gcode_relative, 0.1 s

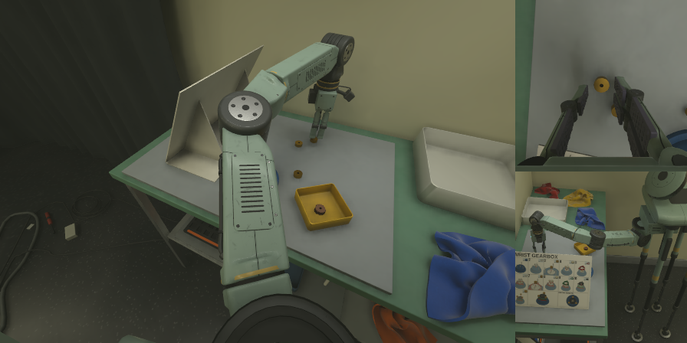R 868 17 65, 0 0 -100, -98 -18 0, 38. Base. Head 18 45. Camera 233 25 460, 67 22 -71, 31 -95 0

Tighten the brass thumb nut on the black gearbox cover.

G91 G1 X0.4 Y0.4 Z-8.4
